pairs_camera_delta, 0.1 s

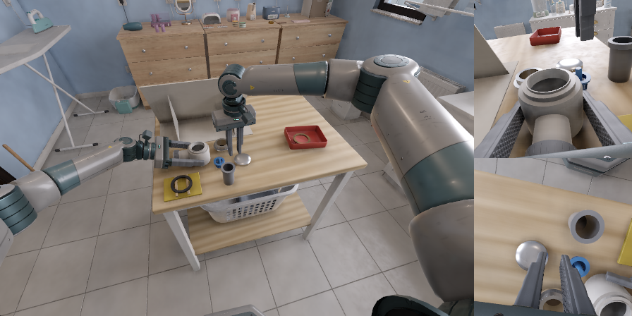R -8 -27 722, 0 69 72, -95 23 -21, 22. L -151 -14 798, 91 6 40, 25 70 -67, 83. Camera 596, 0 -69 -72

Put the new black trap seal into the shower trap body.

R: position x=-70 y=+23 z=-27 rotation rx=-0.1 ry=-1.7 rz=-1.8 | L: position x=-1 y=+0 z=+0 rotation rx=-0.1 ry=+0.0 rz=+0.0 grip=-10
